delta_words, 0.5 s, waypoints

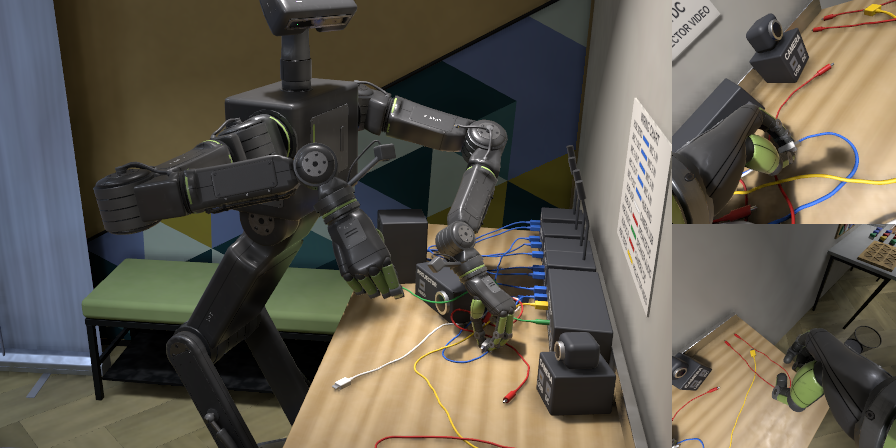R 91 505 1082, 47 84 28, 17 22 -96, 8, tips 18 31 106, 18 64 108, 6 44 74, -10 40 66, -21 39 60. L 308 779 1396, -4 99 -10, -77 3 63, 6, tips 15 -32 125, 23 -53 125, 8 -53 125, -10 -43 56, -22 -41 51. Base. Camera 794, 0 35 94, 100 0 0

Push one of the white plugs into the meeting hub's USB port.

R right 0 close 1t500500500i500500500m500500500r500500500l501500499 L left 3 up 24 away 11 cw 1 tipleft 1 close 6t503479493i498508497m498511495r500500500l500500500 B500500500
